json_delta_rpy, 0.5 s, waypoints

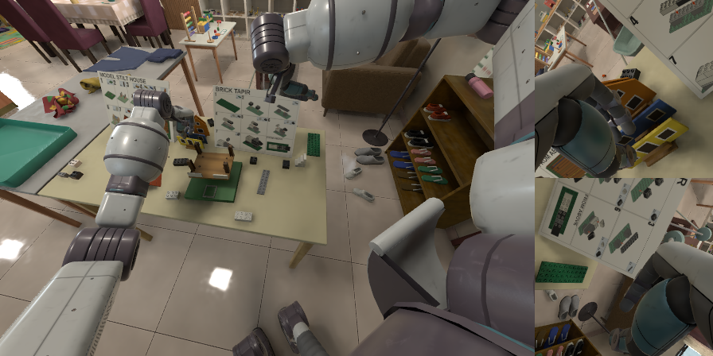R 612 -440 316, -29 -82 -49, 87 -1 -49, 14, tips 22 34 153, 23 82 155, 9 54 92. L 930 -33 99, 17 20 -97, -73 68 1, 14, tips 21 -41 153, 33 -75 154, 9 -75 154. Base. Head -30 55. Camera 188 -36 651, 50 -29 -82, -50 -87 0

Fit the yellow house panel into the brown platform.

{"right": {"position": {"x": -48.0, "y": -20.5, "z": -15.9}, "rotation": {"roll": 14.0, "pitch": -17.2, "yaw": -23.9}, "thumb": {"thumb_x": -0.1, "thumb_y": 0.1, "thumb_z": 0.0}, "index": {"index_x": 0.0, "index_y": -0.2, "index_z": 0.0}, "middle": {"middle_x": 0.0, "middle_y": 0.1, "middle_z": 0.2}}, "left": {"position": {"x": -0.2, "y": 0.0, "z": -7.4}, "rotation": {"roll": -0.3, "pitch": -0.2, "yaw": -0.6}, "grip": 0.11, "thumb": {"thumb_x": -0.1, "thumb_y": 0.0, "thumb_z": 0.0}, "index": {"index_x": 0.0, "index_y": 0.8, "index_z": 0.3}, "middle": {"middle_x": 0.0, "middle_y": 0.5, "middle_z": 0.3}}, "base": {"forward": 0.1, "left": 0.0, "turn_left": 0.0}}
